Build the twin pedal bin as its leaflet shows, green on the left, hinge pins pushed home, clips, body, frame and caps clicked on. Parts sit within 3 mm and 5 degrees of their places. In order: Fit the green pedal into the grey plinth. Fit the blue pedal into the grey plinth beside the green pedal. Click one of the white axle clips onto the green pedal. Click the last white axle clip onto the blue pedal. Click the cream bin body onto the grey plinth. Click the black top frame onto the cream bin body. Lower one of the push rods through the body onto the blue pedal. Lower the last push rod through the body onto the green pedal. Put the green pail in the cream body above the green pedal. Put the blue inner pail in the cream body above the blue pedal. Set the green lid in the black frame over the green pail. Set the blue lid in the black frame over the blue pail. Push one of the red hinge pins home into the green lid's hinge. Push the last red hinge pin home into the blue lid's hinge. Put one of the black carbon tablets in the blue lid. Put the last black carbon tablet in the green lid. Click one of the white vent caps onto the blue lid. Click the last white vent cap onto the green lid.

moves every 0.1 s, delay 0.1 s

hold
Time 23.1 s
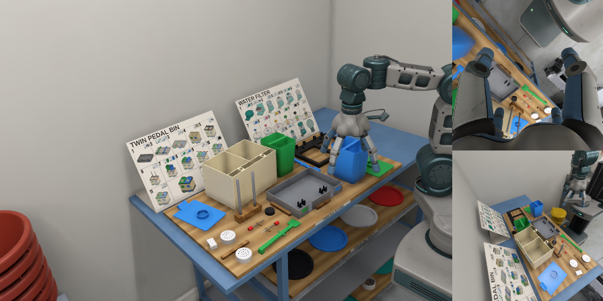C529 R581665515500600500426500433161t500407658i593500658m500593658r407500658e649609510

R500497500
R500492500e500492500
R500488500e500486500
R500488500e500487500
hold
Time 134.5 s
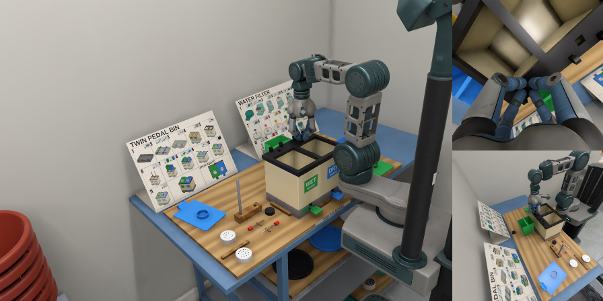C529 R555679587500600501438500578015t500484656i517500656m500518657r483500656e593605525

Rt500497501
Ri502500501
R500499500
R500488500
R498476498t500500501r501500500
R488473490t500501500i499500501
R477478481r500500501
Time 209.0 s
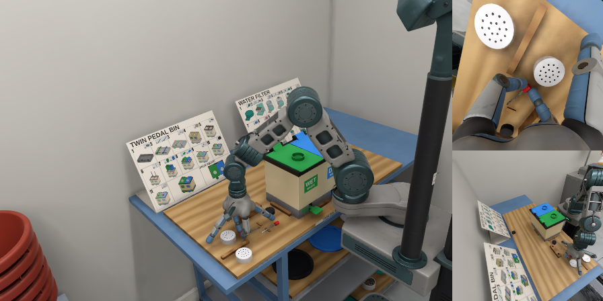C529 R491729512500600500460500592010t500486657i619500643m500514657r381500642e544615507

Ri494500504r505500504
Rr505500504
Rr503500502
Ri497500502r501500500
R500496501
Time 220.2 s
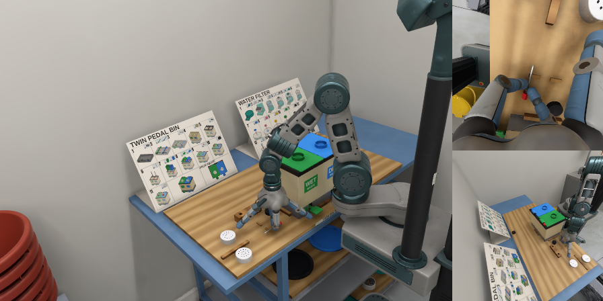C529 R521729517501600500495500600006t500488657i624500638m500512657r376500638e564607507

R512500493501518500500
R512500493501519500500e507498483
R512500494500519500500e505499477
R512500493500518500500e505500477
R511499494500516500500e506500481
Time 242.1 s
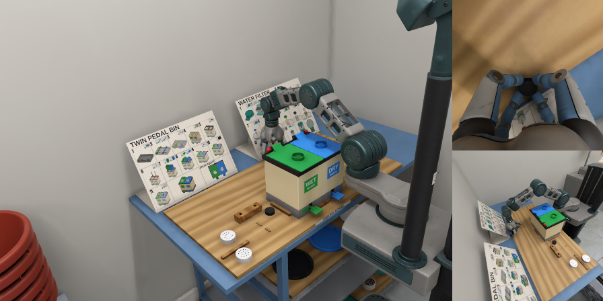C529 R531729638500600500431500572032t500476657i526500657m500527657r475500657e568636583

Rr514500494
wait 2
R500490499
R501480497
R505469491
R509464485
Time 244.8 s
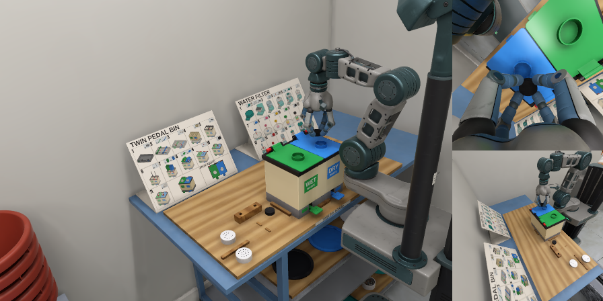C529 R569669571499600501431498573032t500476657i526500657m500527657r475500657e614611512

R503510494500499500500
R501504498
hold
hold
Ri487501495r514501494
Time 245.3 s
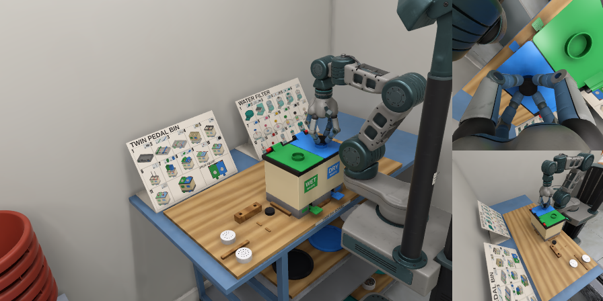C529 R571672568499600501430498572032t500476657i526500657m500527657r475500657e616612510

hold
hold
R500504500500501499500
R500507501
R500508500
R500507500
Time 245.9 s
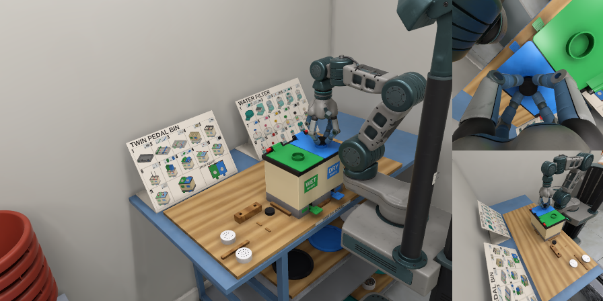C529 R571674568500600501431499572032t500476657i526500657m500527657r475500657e615612511

R500505500
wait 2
R500501500t500506497i490501496m500489495r511501495
Rt500502499i497500499m500496499r504500499
Rt500499500i501500500m500501500r499500500
Rt500497500i503500500m500503500r497500500
Rt500495500i505500500m500505500r495500500
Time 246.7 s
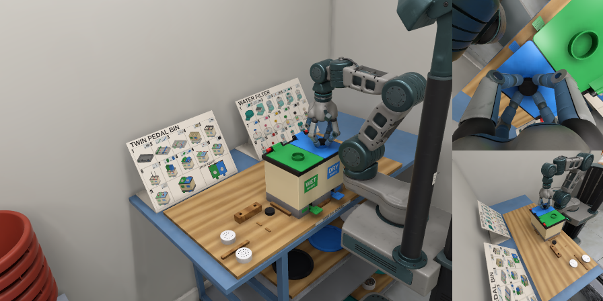C529 R571675568500600501431499573034t500474657i527500657m500528657r474500658e616612511

Rt500494500i506500500m500506500r494500500
Ri506500500m500506500
Rt500498500i502500500m500502500r498500500
Ri499500500m500499500
hold
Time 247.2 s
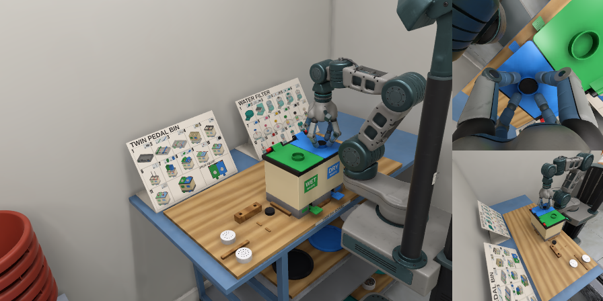C529 R571676568500600501431499572045t500468657i532500657m500533657r468500658e616612511

hold
R496487499499502500500m500499500
R490477497499504500500t500494500i506500500m500506500r494500500
R474480492499507500500t500482500i518500500m500518500r482500500
R459490488499511500500t500471500i530500500m500529500r471500500
R449496485500514500500t500468500i533500500m500532500r468500500
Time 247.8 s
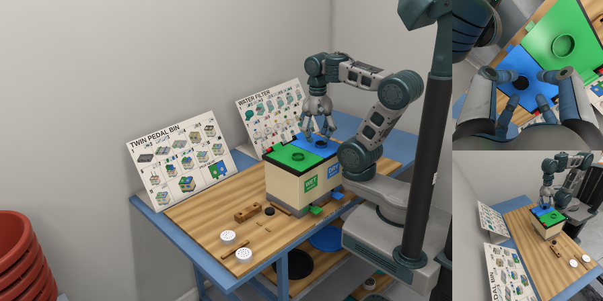C529 R563669566500600500437500578065t500458658i541500658m500541658r459500658e613611512

R447498484500515500500
R447499484500516500500r487500499
R447500484500516501500
R447500484500515501500
R448500484500515501500
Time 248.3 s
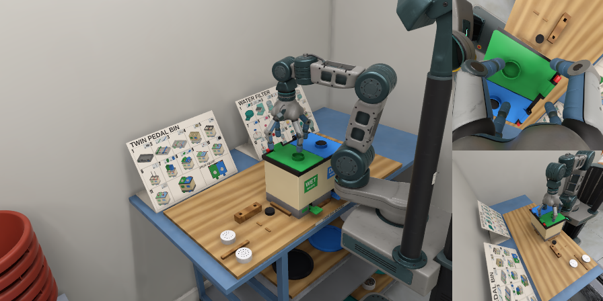C529 R534668556501600500463501593119t500430658i569500658m500569658r431500657e593605517

R447503484500515501500m500501500
R447506485500515501500
R448511485501515501500
R452518486501514502500
R463531489500510502500
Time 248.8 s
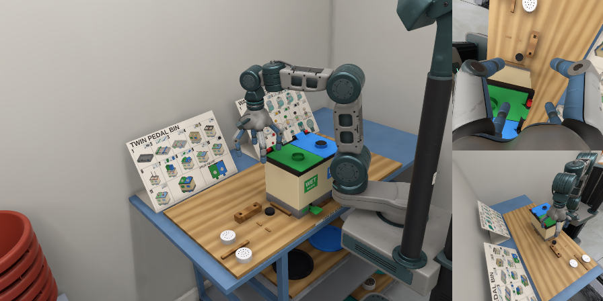C529 R507672548501600500490500599120t500430658i569500657m500569658r431500657e572606518

R477544494500506503500
R489552498500503503500
R496554499500502503500
R500555500500500503500
R501555501500500503500
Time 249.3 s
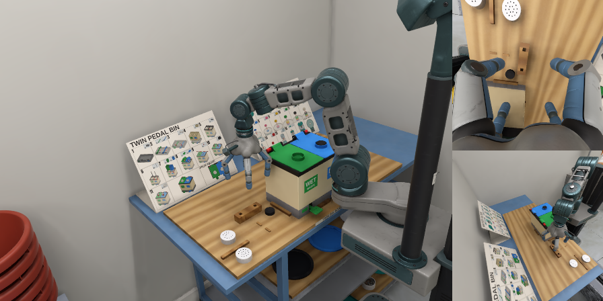C529 R500695546498600500496500600120t500430658i569500657m500569658r431500657e565607520

R503551502
R504546502500500502500
R504536503
R504526503500500502500
R503514502
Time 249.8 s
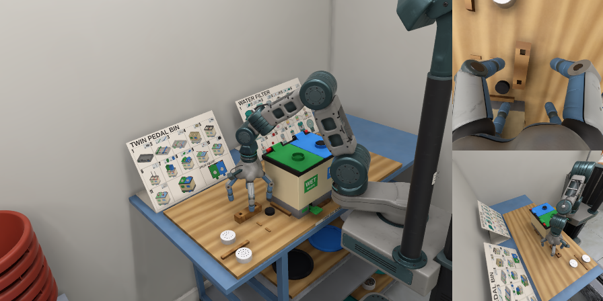C529 R501719547496600500496500600120t500430658i569500657m500569658r431500657e557611524

hold
hold
hold
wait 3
R500509500
R500517500
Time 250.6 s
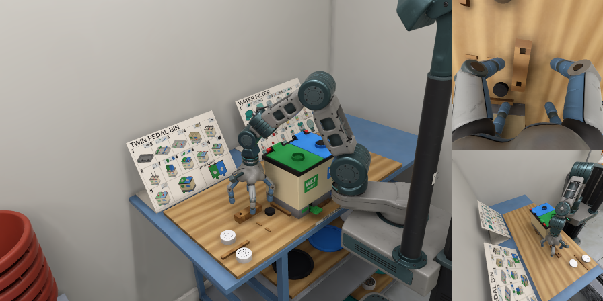C529 R502721547495600500496500600120t500430658i569500657m500569658r431500657e557611525

R500519500
R500514499
R500507495
R500502491
R499500488
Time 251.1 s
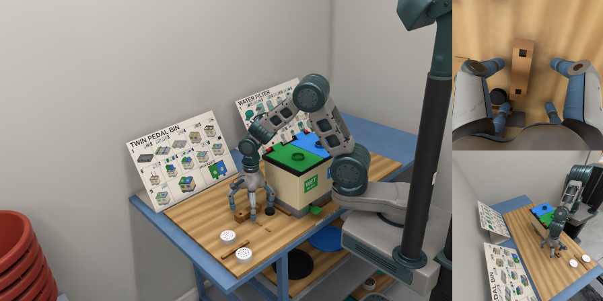C529 R502728546495600500496500600120t500430658i569500657m500569658r431500657e553613526

R500500487
R499500487
R499500487
R499500488
R500500489
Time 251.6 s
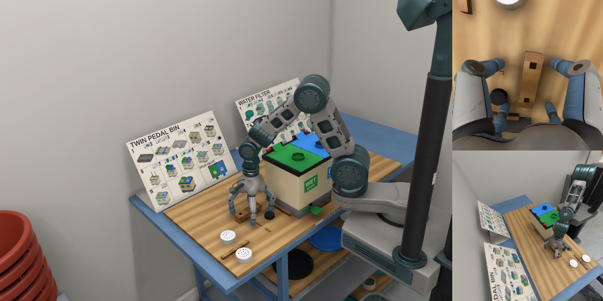C529 R501728540495600500496500600120t500430658i569500657m500569658r431500657e553612522

hold
R500500500
hold
hold
hold
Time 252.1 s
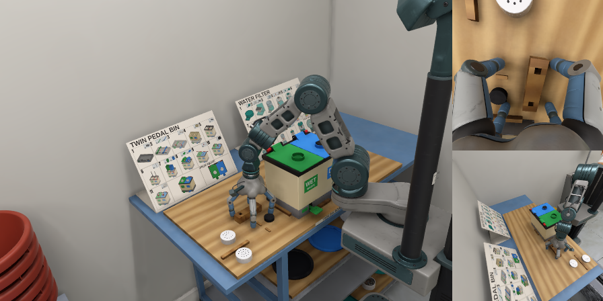C529 R501728537495600500496500600120t500430658i569500657m500569658r431500657e553612521

R500487500
R501473500t500505500i494500500m500494500r506500500
R504461498500500499500t500511500i488500500m500488500r512500500
R508456496t500512500i488500500r512500500
R511453492t500511500i488500500m500488500r512500500
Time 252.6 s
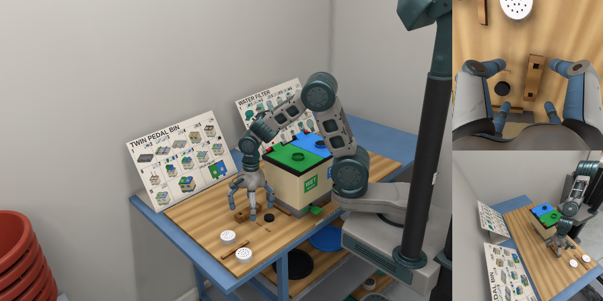C529 R502719537495600500496500600111t500435658i565500658m500565658r435500657e559609519

R514452490500500499500t500512500i488500500m500488500r512500500
R515452489500500498500t500512500i488500500m500488500r512500500
R516453489t500512500i488500500m500488500r512500500
R520462487500499498500t500512500i488500500m500488500r512500500
R522476485500499498500t500513500i488500500m500487500r512500500
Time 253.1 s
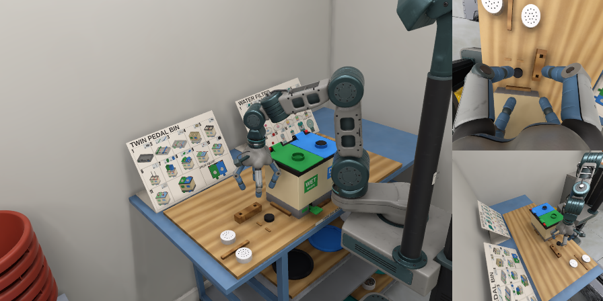C529 R510692532496600500496499600072t500455658i546500658m500546658r454500658e580605510

R515506489499500497500t500511500i488500500m500488500r512500500
R506535495t500504499i494500499m500494499r506500499
R500551500t500503500i496500500m500496500r504500500
R501551501500500499500t500504499i496500499m500495499r504500499
R504546502t500507498i491500497m500490497r509500497
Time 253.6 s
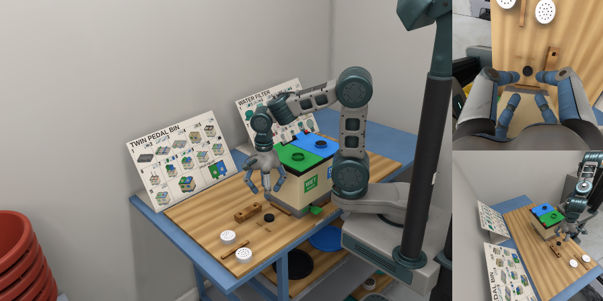C529 R515703528499600500496500600048t500467657i534500657m500534657r466500657e576605511

R506540504t500501499i498500499m500497499r502500499
R507531506500500500500t500498501i501500501m500502501r499500501
R506522505
R503511503
hold
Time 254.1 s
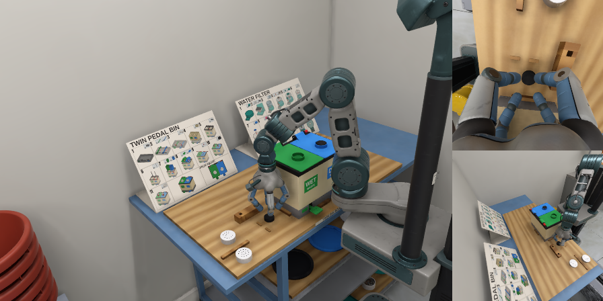C529 R518719530500600500496500600044t500468657i531500657m500531657r469500657e569606514

R500500500
R500500500
hold
hold
hold
R498510500501500500500
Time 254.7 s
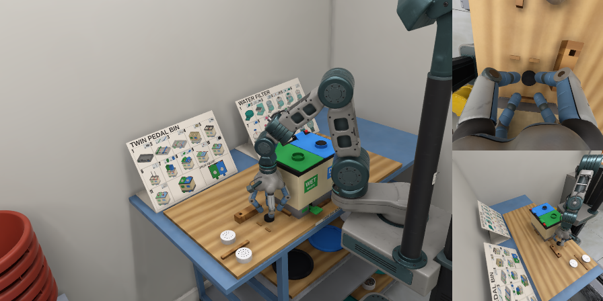C529 R518720530500600500496500600045t500468658i532500658m500532658r468500657e569606514

R496520500
R497522500
R499516500
R501509500
hold
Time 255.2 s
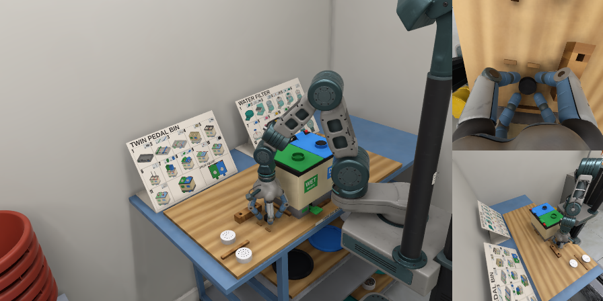C529 R517728530500600500496500600045t500468658i532500658m500532658r468500657e562608516

hold
Rt500506500i495500500m500494500r505500500
hold
Rt500506500i495500500r505500500
Rt500506500i495500500m500494500r505500500
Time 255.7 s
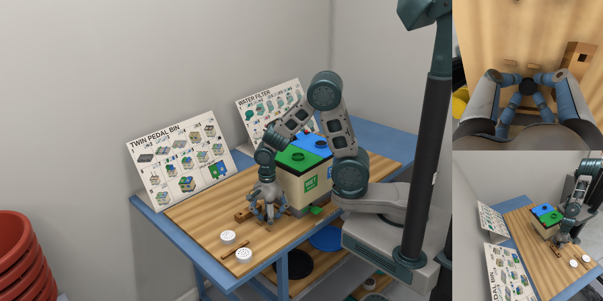C529 R517729530500600501496499600036t500473658i528500658m500528658r472500658e561608516

Rt500501500i495500500m500499500r505500500
Rt500502499i499500499m500498499r501500499
R500500500t500505497i494500497m500492496r506500497
Rt500509496i489500495m500487494r511500495
Rt500511496i485500494m500484493r514500494
hold
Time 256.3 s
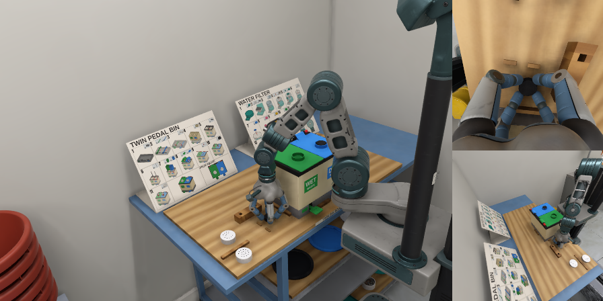C529 R517729530500600501496499600033t500475657i526500657m500526657r474500657e561608516

hold
R500490500
R500478500
R500465500
R500458500
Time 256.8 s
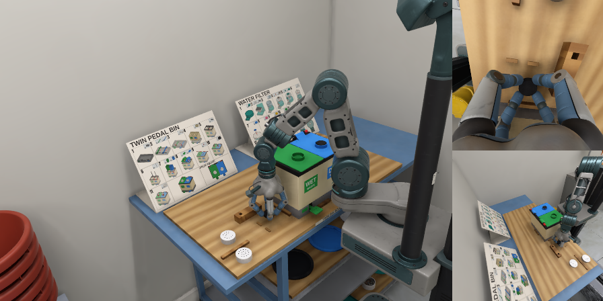C529 R517723530500600501496499600032t500475658i526500657m500526657r474500657e565607515

R500451500
R500447500
R501445500
R502445501
R506446504
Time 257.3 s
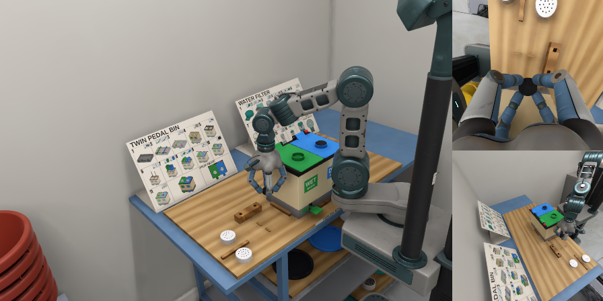C529 R517693530499600501496499600032t500475658i526500657m500526657r474500657e583605509

R513449508
R522454514
R530460519
R537470523
R542480526
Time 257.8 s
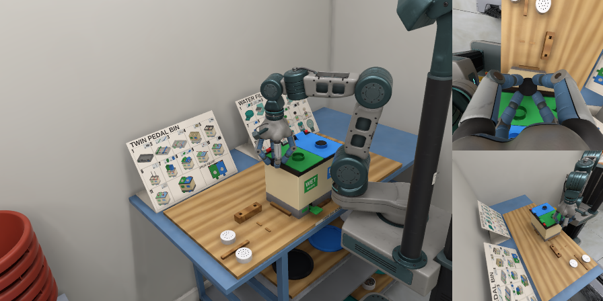C529 R529671538499600501496499600032t500475658i526500657m500526657r474500657e596606508

R543491526
R539499524
R528508517
R516513511
R507511505
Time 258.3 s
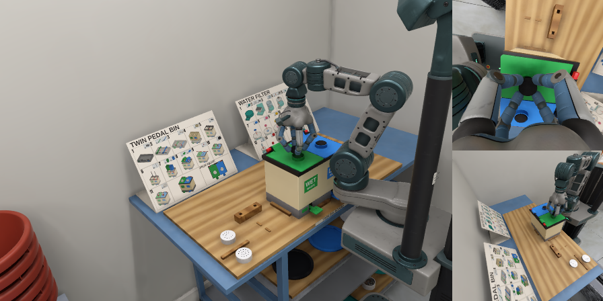C529 R545670548499600500496500600032t500475658i526500657m500526657r474500657e604609506

hold
hold
hold
hold
hold
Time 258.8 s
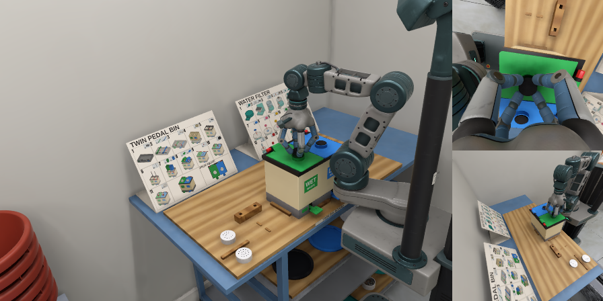C529 R546672549500600500496500600032t500475658i526500657m500526657r474500657e605609506

hold
R500503500501500499500
R499506500501500498500
R499507500
R499507500
hold
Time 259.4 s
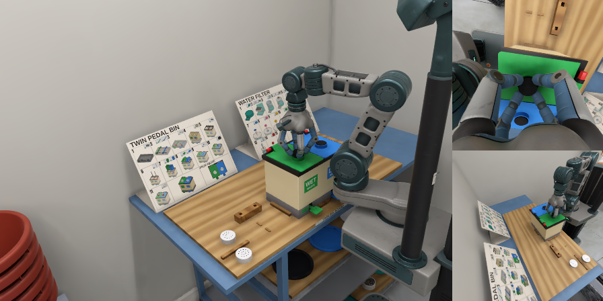C529 R546675549502600501496499600032t500475658i526500657m500526657r474500657e604609507

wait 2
Rt500505498i493500497m500492497r507500497
Rt500501500i501500500m500501500r501500500
Rt500498500i502500500m500502500r498500500
Rt500496500i504500500m500504500r496500500
Rt500495500i504500500m500504500r495500500
hold
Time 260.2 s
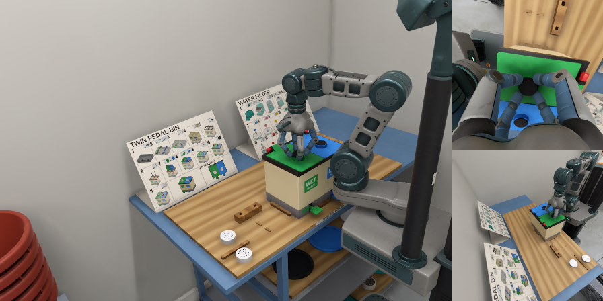C529 R546675549502600501496499600038t500472658i529500657m500529658r472500657e604609507

Rt500497500r498500500
hold
hold
hold
R497488498499500501500
R491477495t500495500i505500500m500505500r494500500
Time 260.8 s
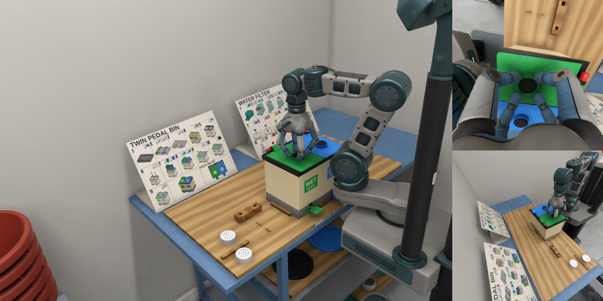C529 R546675549502600501496499600045t500468658i532500658m500532658r469500657e604609507

R477481487499500501500t500492500i508500500m500508500r491500500
R463494478i508500500
R455505472
R454512471
R457520474
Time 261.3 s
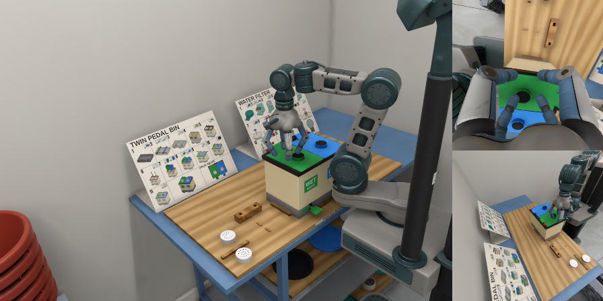C529 R532670540501600500496500600060t500461658i539500658m500539658r461500657e597607508

R459528476
R462534477
R464537478
R465538478
R465538478
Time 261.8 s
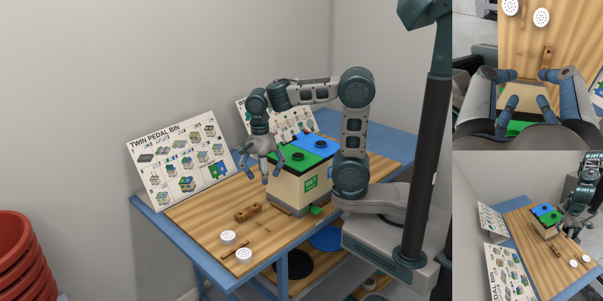C529 R510686526502600500496500600061t500460658i540500658m500540658r460500657e575605509

R465537478
R465537479
R465538479
R465538479
R467535480
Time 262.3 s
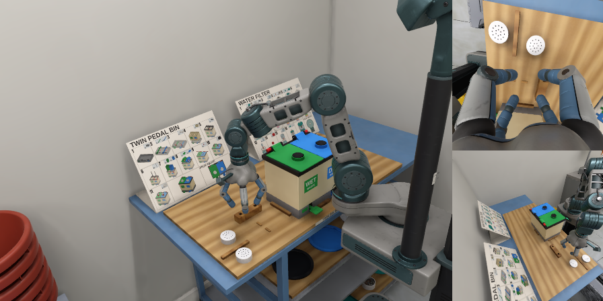C529 R492706515502600500496500600061t500460658i540500658m500540658r460500657e554610506

R470531482
R477525487
R483518491
R491510495
hold
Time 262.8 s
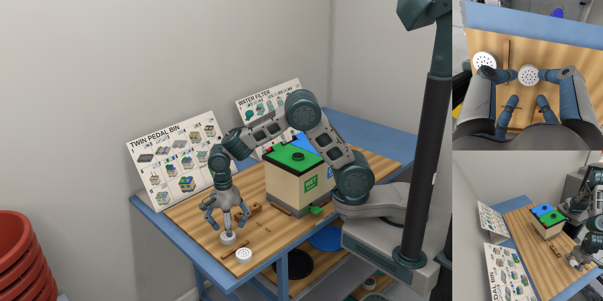C529 R480719507501600500496500600061t500460658i540500658m500540658r460500657e541617504

R500500500
hold
hold
hold
hold
R500510500
